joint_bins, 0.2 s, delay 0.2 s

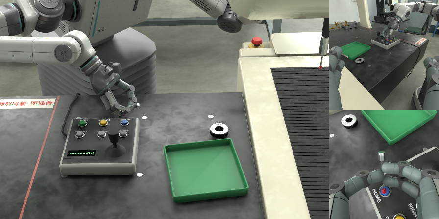R joints 79 98 -51 136 -102 48 -63, 558 -283 98, 66 24 -71, 34 -94 0, 0, tips 0 -9 130, 12 5 131, -12 5 131. L joints 50 36 3 101 -61 92 -146, 563 209 246, -2 -99 -16, -100 3 -7, 126, tips 0 75 145, 12 -74 147, -12 -74 147. Torso joints 69. Camera 1500 -1018 965, -60 54 -59, 69 72 -4

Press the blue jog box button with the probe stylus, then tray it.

126 128 126 128 124 126 130 0 128 128 128 128 128 128 128 128 128 128 128 128 128 128 128 128 255 128 128 128 128 128 128 128 128 128 128
